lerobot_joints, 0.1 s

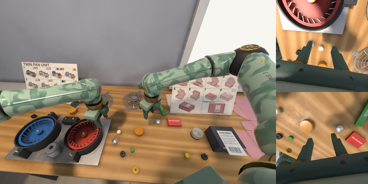R joints 106 44 -115 117 111 -83 69, 416 -190 941, 1 0 -100, 45 -89 0, 46. L joints 95 19 -101 96 116 -94 -17, 458 48 942, 0 0 -100, 85 -53 0, 48. Torso joints 342. Base. Camera 142 -30 1384, 70 -25 -67, -34 -94 0
{"right_j1.pos": 105.8, "right_j2.pos": 43.7, "right_j3.pos": -115.0, "right_j4.pos": 116.7, "right_j5.pos": 111.2, "right_j6.pos": -83.2, "right_j7.pos": 69.0, "right_grip.pos": 42, "left_j1.pos": 95.4, "left_j2.pos": 19.1, "left_j3.pos": -101.3, "left_j4.pos": 95.6, "left_j5.pos": 115.7, "left_j6.pos": -93.9, "left_j7.pos": -16.7, "left_grip.pos": 44, "t1.pos": 341.6, "forward.pos": 0.0, "left.pos": 0.0, "turn_left.pos": 0.0}

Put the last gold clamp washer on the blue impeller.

{"right_j1.pos": 105.8, "right_j2.pos": 43.4, "right_j3.pos": -114.9, "right_j4.pos": 116.4, "right_j5.pos": 111.4, "right_j6.pos": -83.3, "right_j7.pos": 69.1, "right_grip.pos": 42, "left_j1.pos": 95.3, "left_j2.pos": 19.3, "left_j3.pos": -101.2, "left_j4.pos": 95.6, "left_j5.pos": 115.7, "left_j6.pos": -93.9, "left_j7.pos": -17.0, "left_grip.pos": 44, "t1.pos": 341.5, "forward.pos": -6.1, "left.pos": -7.2, "turn_left.pos": 0.0}
